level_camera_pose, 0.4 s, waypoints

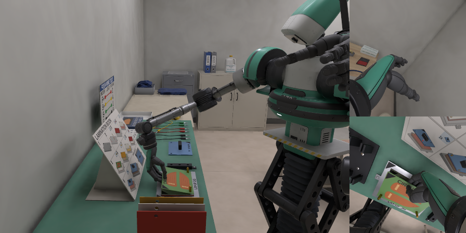R -17 559 1125, 83 53 -15, -54 84 0, 0, tips 19 62 112, 21 75 126, 4 74 127, -13 75 121, -28 82 110. L 206 38 483, -93 29 -24, -22 8 97, 96, tips 15 12 123, 21 -106 124, 4 -106 125, -13 -107 122, -28 -104 102. Base. Camera 623, 0 26 96, 100 -2 0
R496640531583553485446584500000t500500500i500500500m500500500r500500500l500500500 L551509371407529476478508597096t500500500i500500500m500500500r500500500l500500500 B500500500

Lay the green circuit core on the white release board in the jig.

R492641531572568485432573499033t497466511i500505499m500502499r501504500l501504499 L552510371407529476477508597096
